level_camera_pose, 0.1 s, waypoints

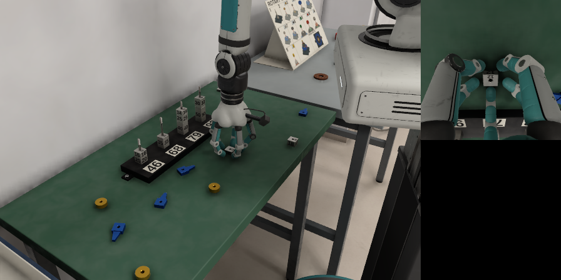R 47 585 895, -1 100 -1, -100 -1 -4, 41, tips 0 -28 146, 27 -9 147, 17 23 146, -17 23 146, -27 -9 146. Base. Camera 599, -1 53 85, 100 2 0
R512646474499600499400499496041t500500500i500500500m500500500r500500500l500500500 B500500500

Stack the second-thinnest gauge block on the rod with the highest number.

R512646474499600498400499496032t500504500i495502500m497496500r503496500l504501500
